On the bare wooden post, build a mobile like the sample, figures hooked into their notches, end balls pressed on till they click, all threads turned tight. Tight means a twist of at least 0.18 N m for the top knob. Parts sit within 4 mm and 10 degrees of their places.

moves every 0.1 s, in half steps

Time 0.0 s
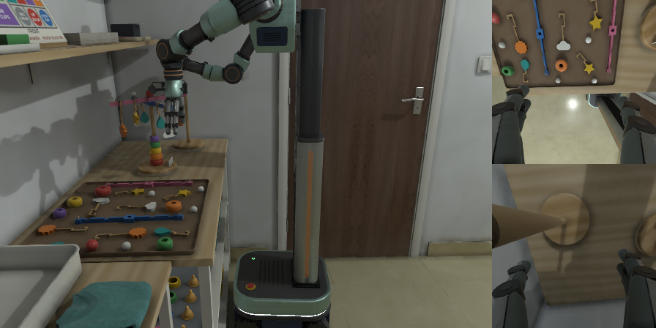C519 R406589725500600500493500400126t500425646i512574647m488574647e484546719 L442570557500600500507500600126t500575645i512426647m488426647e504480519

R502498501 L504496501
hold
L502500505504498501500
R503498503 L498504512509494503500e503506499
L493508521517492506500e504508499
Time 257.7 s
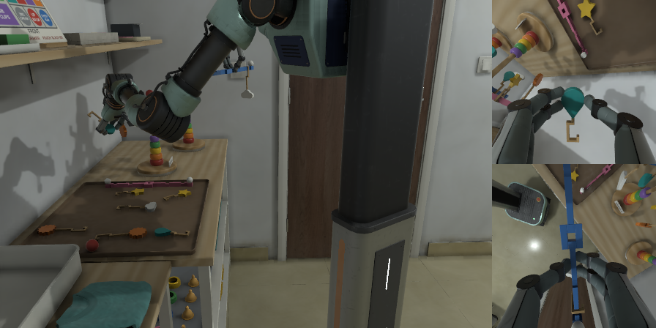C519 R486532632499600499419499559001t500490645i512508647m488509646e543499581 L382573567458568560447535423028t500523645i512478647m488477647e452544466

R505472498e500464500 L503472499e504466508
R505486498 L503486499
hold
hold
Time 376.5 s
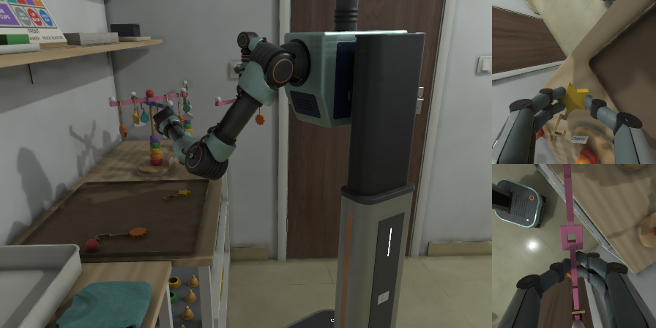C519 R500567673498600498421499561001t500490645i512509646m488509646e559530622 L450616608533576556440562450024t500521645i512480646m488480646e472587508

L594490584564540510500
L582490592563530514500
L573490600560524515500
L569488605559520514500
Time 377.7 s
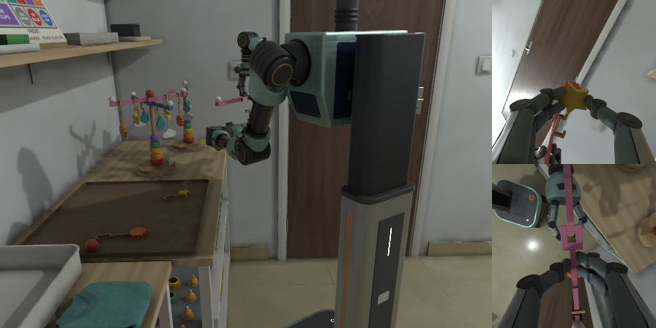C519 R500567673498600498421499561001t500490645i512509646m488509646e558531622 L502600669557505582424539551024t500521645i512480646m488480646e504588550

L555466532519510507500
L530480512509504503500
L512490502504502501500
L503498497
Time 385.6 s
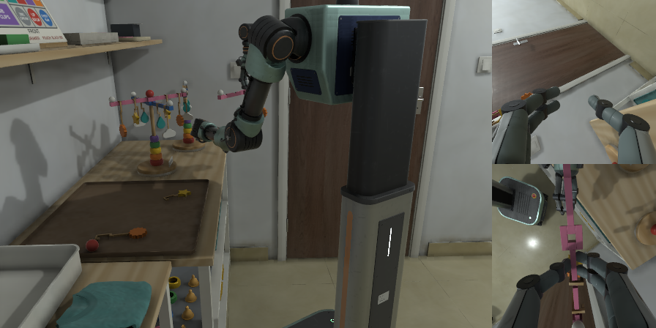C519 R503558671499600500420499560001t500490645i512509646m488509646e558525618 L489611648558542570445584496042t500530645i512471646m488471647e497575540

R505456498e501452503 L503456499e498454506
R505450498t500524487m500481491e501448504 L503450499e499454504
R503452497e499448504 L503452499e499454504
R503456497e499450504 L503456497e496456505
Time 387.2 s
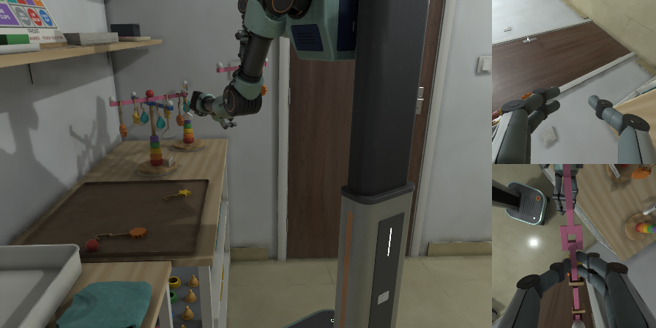C519 R503533671499600500420500560001t500490645i512509646m488509646e559499618 L489586648559542570445584496042t500530645i512471646m488471647e497548540

L493506489491496497500t500505500i500495500m500495500
L483516477479490493500
L467534456460480486500
L454548437445470483500
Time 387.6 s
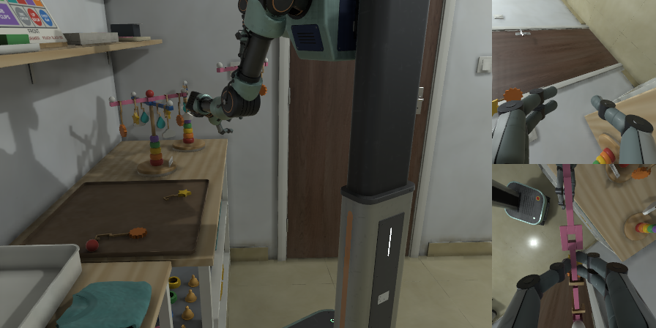C519 R503533671499600500420499560001t500490645i512509646m488509646e559499618 L484592641555552565454584472050t500534645i512467646m488467647e495549537

L442554423435460481500
L442552418434454483500m500499500
L440552411433446485500
L441550409434442488500
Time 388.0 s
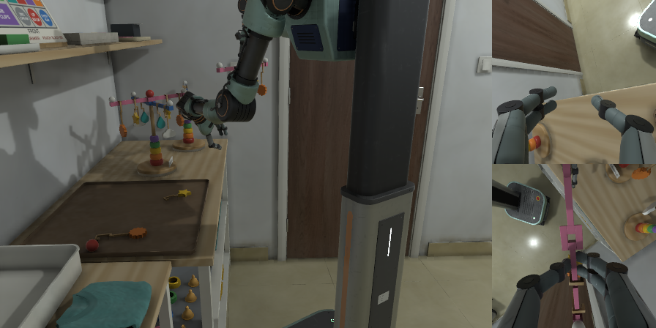C519 R503533671499600500420499560001t500490645i512509646m488509646e559499618 L470604623541575552483562424051t500535645i512467646m488466646e492550528

L443544408439438491500
L443542408444434495500
L444540406447432500500
L442538405450430504500
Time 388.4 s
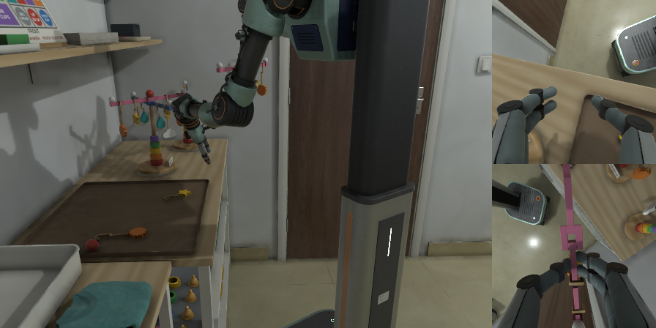C519 R503533671499600500420499560001t500490645i512509646m488509646e559499618 L457614603523592533526527407051t500535645i512467646m488466646e490552519

L443538404452426504500
L443536404457424508500
L446534407462426512500
L449530414466432513500
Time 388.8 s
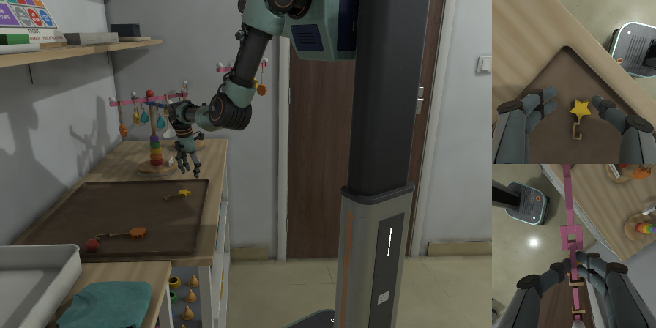C519 R503533671499600500420499560001t500490645i512509646m488509646e559499618 L444622582505599511571504430051t500535645i512467646m488466646e488552512

L464520434475450510500
L477512458484468509500
L492504480492484506500
hold
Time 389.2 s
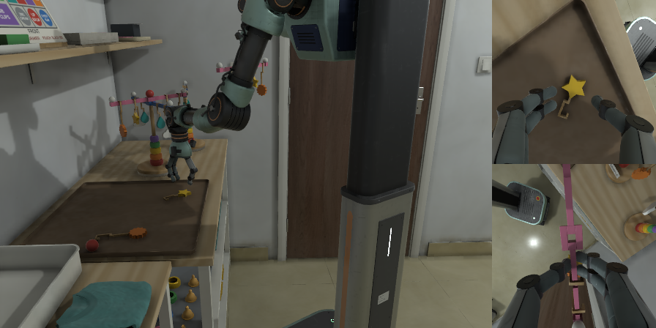C519 R503533671499600500420499560001t500490645i512509646m488509646e559499618 L439625574499600501584502446051t500535645i512467646m488466646e487551510

hold
hold
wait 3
L504496501
hold
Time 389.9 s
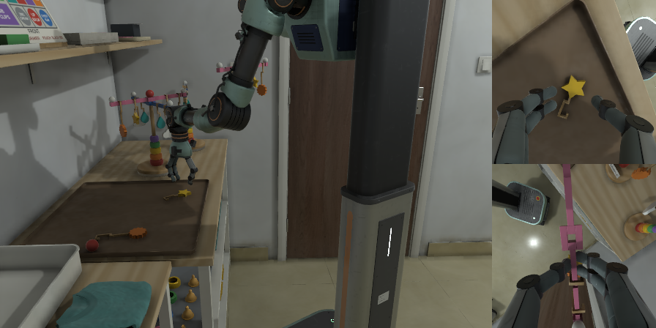C519 R503533671499600500420499560001t500490645i512509646m488509646e559499618 L440625574499600501584502446051t500535645i512467646m488466646e488551511

hold
hold
L503502499
L503510499
L503520499
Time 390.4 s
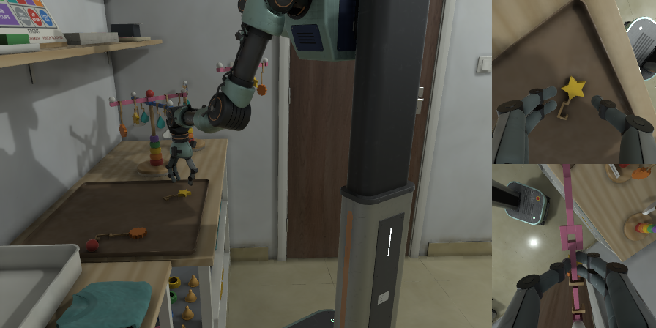C519 R503533671499600500420499560001t500490645i512509646m488509646e559499618 L440626574499600501584502446051t500535645i512467646m488466646e488551511

L502528501
L503532499
L503532499
L503526499
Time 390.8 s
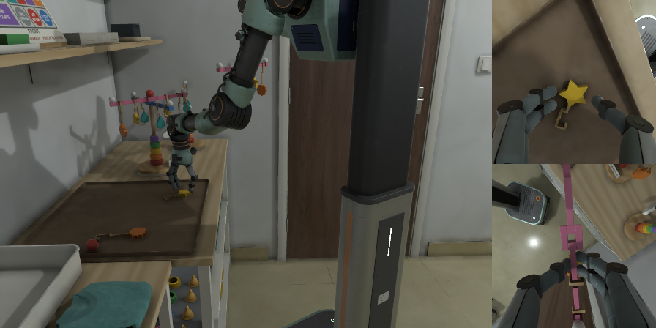C519 R503533671499600500420499560001t500490645i512509646m488509646e559499618 L440633574499600501584501446051t500535645i512467646m488466646e488552514

L503520499
L503514499
L503508499
L503502499
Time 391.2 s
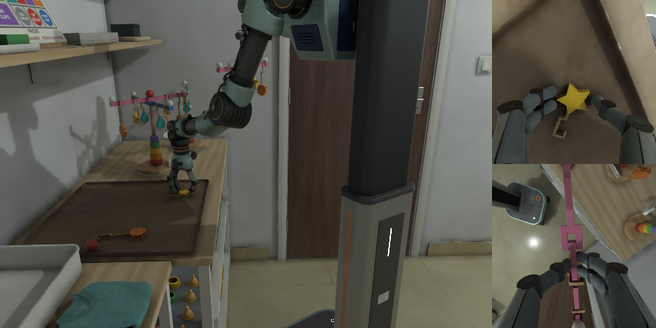C519 R503533671499600500420499560001t500490645i512509646m488509646e559499618 L440637575499600501584502446052t500535645i512467646m488466646e488551516

Lt500500501
hold
hold
Lt500492500i500508500m500508500
Lt500488500i500512500m500512500
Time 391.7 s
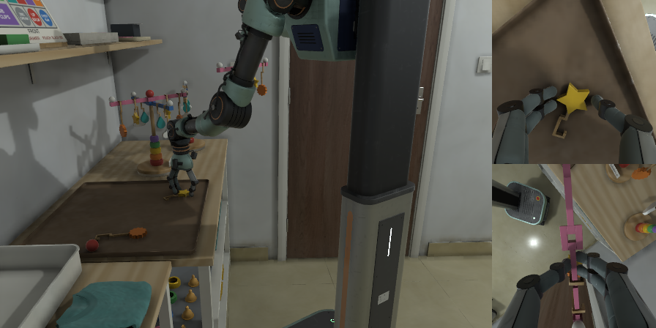C519 R503533670499600500420499560001t500490645i512509646m488509646e559499618 L440637574499600501584501446049t500534646i512468646m488467647e488551516

Lt500488500i500512500m500512500
Lt500488500i500512500m500512500
Lt500498500i500501500m500501500
Lt500495498i500503499m500503499
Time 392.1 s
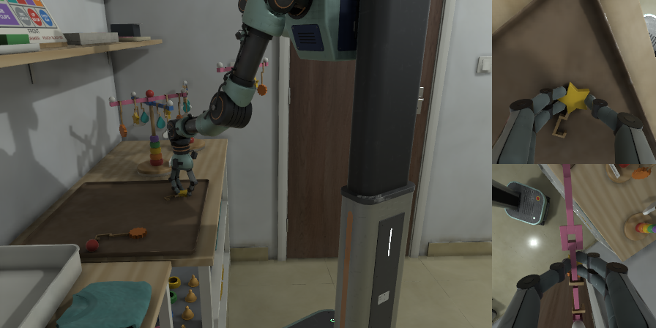C519 R503533671499600500420499560001t500490645i512509646m488509646e559499618 L440637575499600501584501446027t500524646i512480647m488479647e488551516

Lt500492497i500504498m500504498
hold
L501498498i500505499m500505499
L503492499
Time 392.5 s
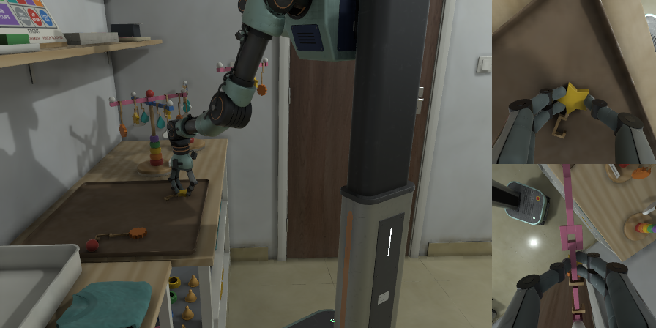C519 R503533671499600500420499560001t500490645i512509646m488509646e559499618 L440637575499600501584501446025t500522645i512480646m488480646e488551516

R504498499501498498500 L503480499
R506498502 L501460498t500493499
R507498505500496500500 L502444501502506501500
R510500508499494502500 L507434509506514500500
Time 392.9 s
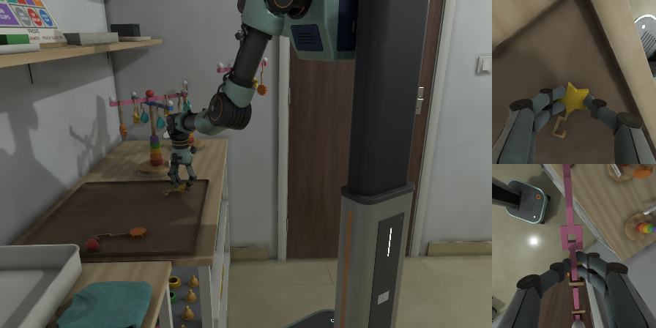C519 R503533671500600500419500559001t500490645i512509646m488509646e559498619 L439630575498600501583502445024t500521645i512480646m488480646e488552512

R512500513500492500500 L515436522515530501500
R515502518500490500500 L522446540523552500500
R514502520500490500500 L533454556532568500500
R514502520500492500500 L543458566537576504500
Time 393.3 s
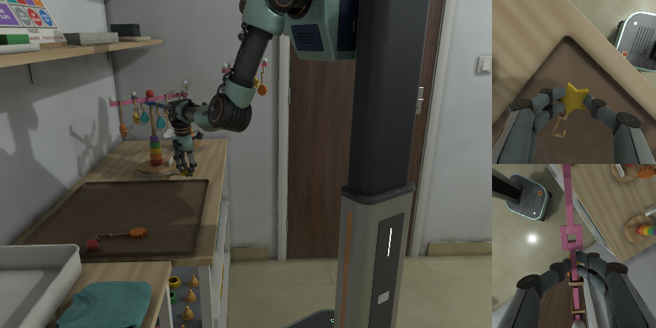C519 R505534675500600500415500553001t500490645i512509646m488509646e560496621 L444618583501599517560513421024t500521645i512480646m488480646e488552507

R515500518500492500500 L551458571542580506500
R516500514502492501500 L557458573546580508500
R514498509 L561458574549578511500
R509498503500496500500 L565456576552574514500
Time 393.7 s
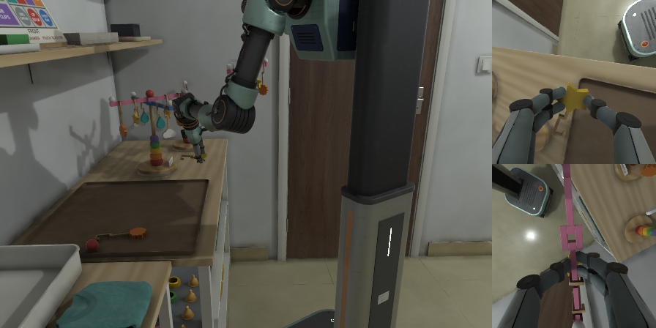C519 R507534679500600501413500549001t500490645i512509646m488509646e562495623 L455610600513589544507544410024t500521645i512480646m488480646e491553506

R506498502 L570452579557570518500
R506496500 L571448582561566519500
L571444582564562522500
R505498498 L569440581567556526500
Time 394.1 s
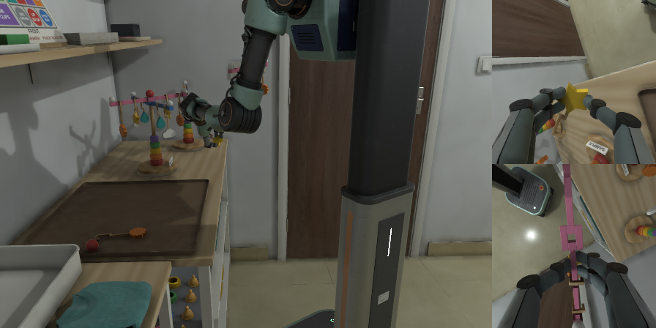C519 R507534679501600500412500548001t500490645i512509646m488509646e562494624 L470598618530567568461574445024t500521645i512480646m488480646e496554511

L571434582570550531500
L570430578571542533500
L566426572572534536500
L567420570575530539500
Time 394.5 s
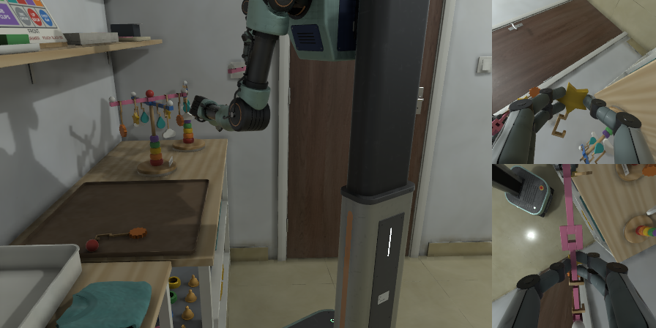C519 R507534680501600500412500548001t500490645i512509646m488509646e562494624 L485583635542536583433575502024t500521645i512480646m488480646e502555519

L563418562575524541500
L557416554572516542500
L547428542559510538500
L531448526541506527500
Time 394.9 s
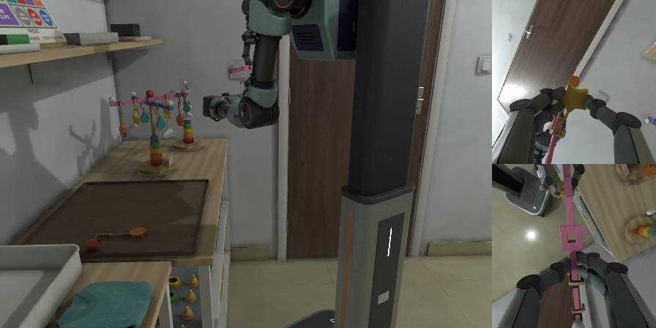C519 R507534680501600500412500548001t500490645i512509646m488509646e562494624 L496566648548505588419541542024t500521645i512480646m488480646e509554528

L518472510523502514500
L508488501509500505500
hold
hold
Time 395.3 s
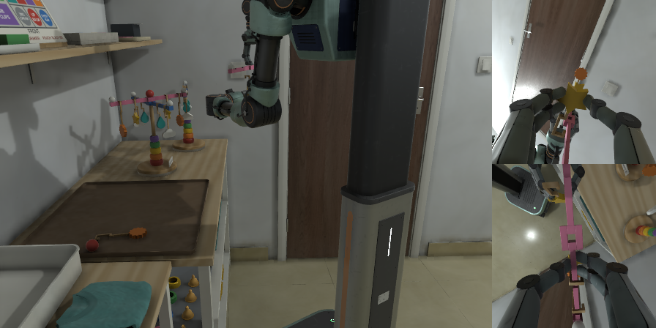C519 R507534680501600500412500548001t500490645i512509646m488509646e562494624 L499562649548500588417531546024t500521645i512480646m488480646e510554529

hold
hold
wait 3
R503500497 L501498496502500501500
R503504497
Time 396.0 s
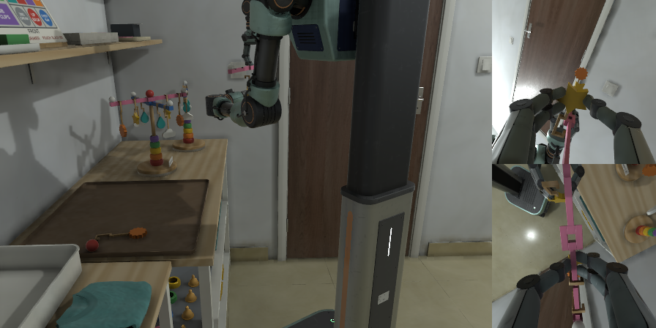C519 R507534680500600500412500548001t500490645i512509646m488509646e562494624 L498562649548499587417531546024t500521645i512480646m488480646e510554529

R504510495 L501498498
R504518495
R504524495501502503500 L501496498
R504528495
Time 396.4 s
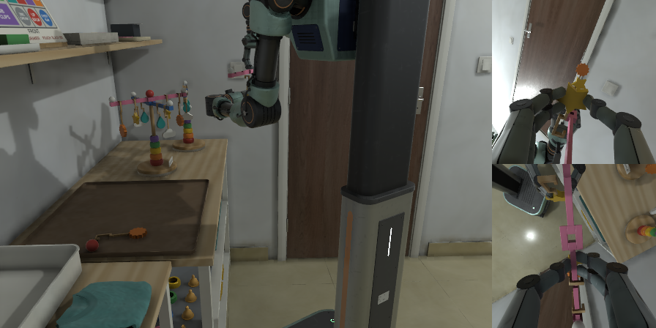C519 R507538679500600500413500548001t500490645i512509646m488509646e562497623 L498562649548499587417531546024t500521645i512480646m488480646e510554529

R503530497 L501498498
R503528497
R506524496
R506516496 L498498499
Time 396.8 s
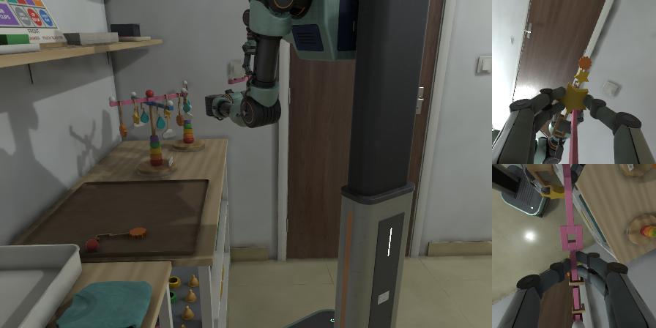C519 R508545679500600501413499549001t500490645i512509646m488509646e563501622 L498562649548499587417531546024t500521645i512480646m488480646e510554529

R508508494 L496496501
R511500493 L493496502
R512498491 L493498502
R512498491 L495498502
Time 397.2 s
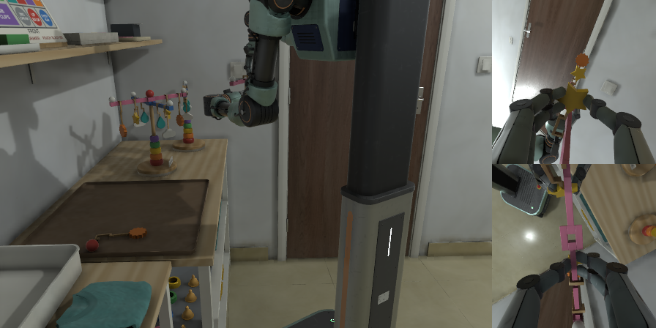C519 R509546678499600501413499549001t500490645i512509646m488509646e563504621 L496562650548499587417530546024t500521645i512480646m488480646e508554530

R509496493 L496500501
R508494494 L496500501
R506492496 L498502499
R504490495 L503504499
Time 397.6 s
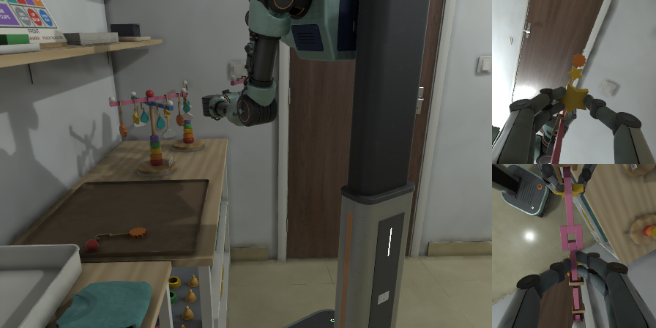C519 R510545678499600501413499549001t500490645i512509646m488509646e564506620 L495563650548499587417530546024t500521645i512480646m488480646e507553531

R503490497 L503506499
R503490497 L503504499
R503492497i500480489m500480490 L501502498
R503494497
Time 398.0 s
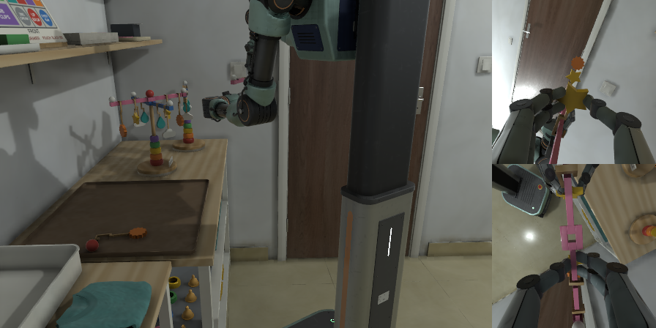C519 R510544678500600501413499549001t500490645i512509646m488509646e563505620 L495564651548499587417530546024t500521645i512480646m488480646e507553531

L503500499
hold
hold
hold
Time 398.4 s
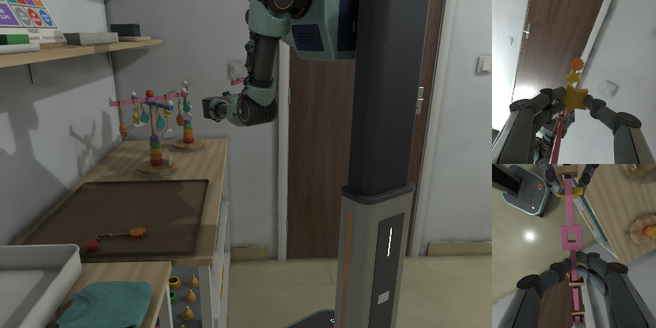C519 R510544678500600501413499549001t500490645i512509646m488509646e563505620 L495565651548499587417530546024t500521645i512480646m488480646e507553531

hold
Lt500495498i500504499m500504499
Lt500500499i500499499m500499499
Lt500506500i500494500m500494500
Lt500507500i500492500m500493500
Lt500507501i500492501m500493501
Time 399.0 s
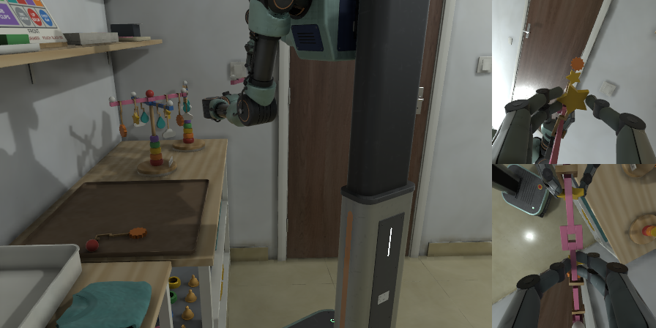C519 R510544678500600501413499549001t500490645i512509646m488509646e563505620 L495565651548499587417530546036t500527645i512474646m488474646e507553531

Lt500504500i500496500m500496500
Lt500501500m500499500
R503496499
hold
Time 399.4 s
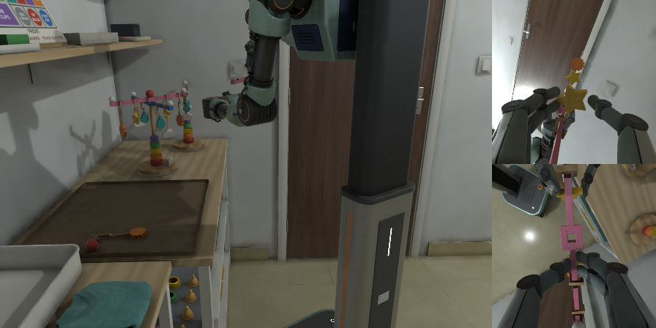C519 R510544678500600501413499549001t500490645i512509646m488509646e563505620 L495565651548499587417530546040t500529645i512472646m488472647e507553531

hold
hold
L499498491t500509500i500492500m500491500
L495498483t500512500i500488500m500488500
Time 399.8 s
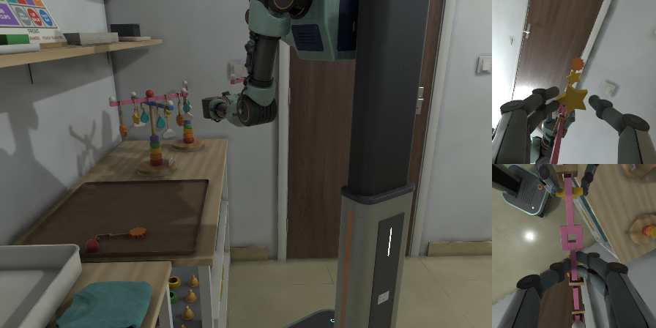C519 R510544678500600501413499549001t500490645i512509646m488509646e563505621 L495565650548499587417531546048t500533646i512468646m488468647e507553530

L488498473
L480502461498500499500
L469512444489500496500
L459522430478502490500
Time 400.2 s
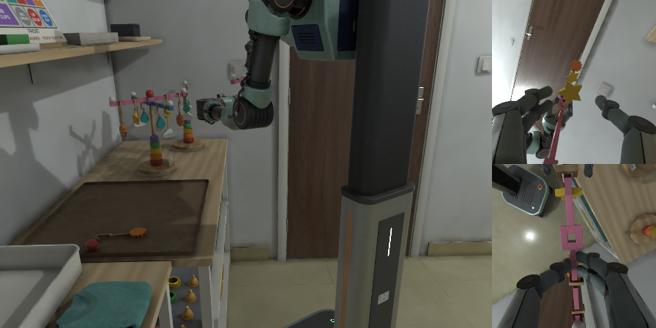C519 R510544678500600501413499549001t500490645i512509646m488509646e563505621 L489567641548503587418535544063t500541645i512460646m488460647e504555524

L449538416467502484500
L443548410460500482500
L444550406453498482500
L445552402451496483500
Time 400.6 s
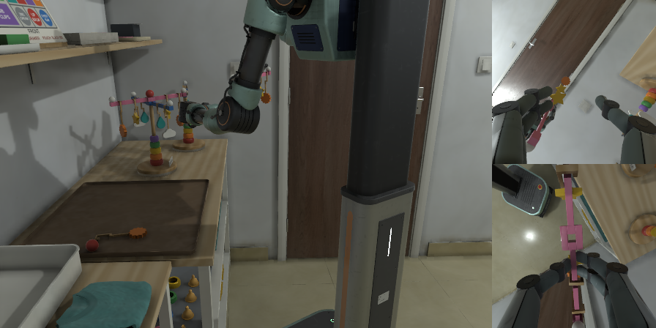C519 R510544678500600501413499549001t500490645i512509646m488509646e563505621 L477578621550524583424558529064t500541645i512460646m488460647e494554508

L449550404451492483500
L449550404451488483500
L450550402448486484500
L450550400450484485500
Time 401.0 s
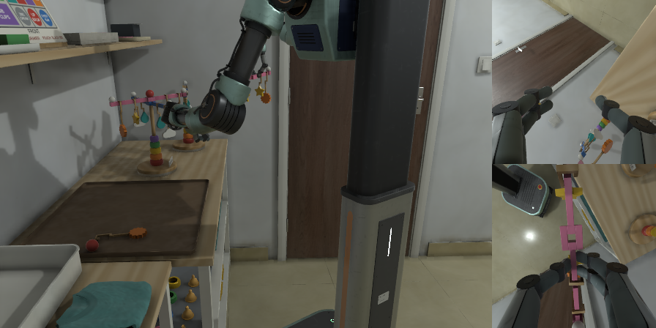C519 R510544678500600501413499549001t500490645i512509646m488509646e563505621 L466589600547547575431572498064t500541645i512460646m488460647e484548493

L449548397450480487500
L450546400451476489500
L450546400451474489500
L450544400453472490500
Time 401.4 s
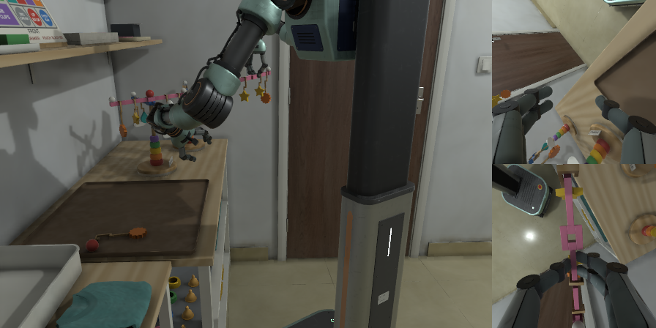C519 R510544678500600501413499549001t500490645i512509646m488509646e563505621 L454600578540568562441571461064t500541645i512460646m488460647e476540480

L449542397451468494500
L449540397455466497500
L450538400458466498500
L449538397458464498500
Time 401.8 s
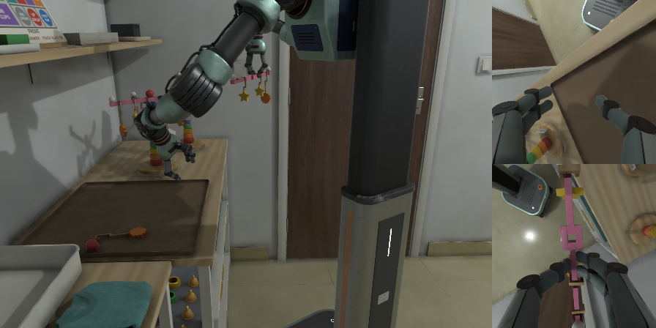C519 R510544678500600501413499549001t500490645i512509646m488509646e563505621 L443610556529584545458554427064t500541645i512460646m488460647e471531471

L448534399460464501500
L449532397461462503500
L449530393464460506500
L450528395468460508500
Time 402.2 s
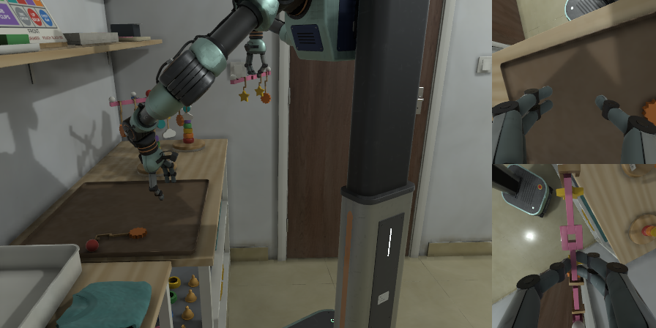C519 R510544678500600501413499549001t500490645i512509646m488509646e563505621 L431618533517595527482529406064t500541645i512460646m488460647e468523466

L450526394467460510500
L454526395469462510500
L457524394472462513500
L462518404476466513500
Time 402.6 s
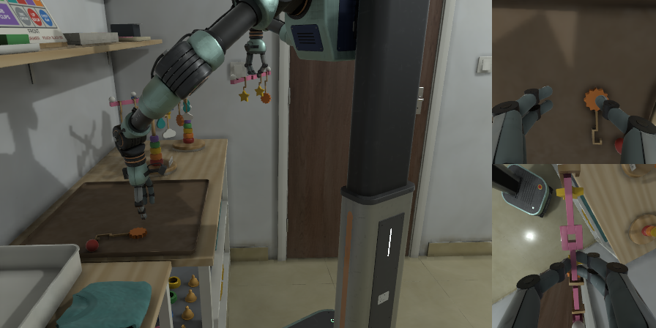C519 R510544678500600501413499549001t500490645i512509646m488509646e564505621 L420624510504600509508508401064t500541645i512460646m488460647e466519463

L471510424481474510500
L485506452489484507500
L495500479494494504500
L500498494
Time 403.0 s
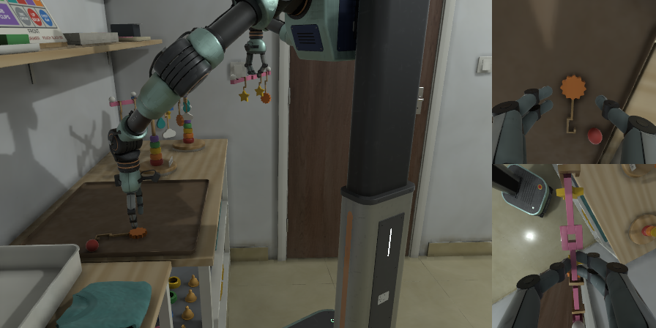C519 R510544678500600501413499549001t500490645i512509646m488509646e564505621 L416625501499600501518501402064t500541645i512460646m488460647e466517461

hold
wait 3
L504496501
hold
L504496499
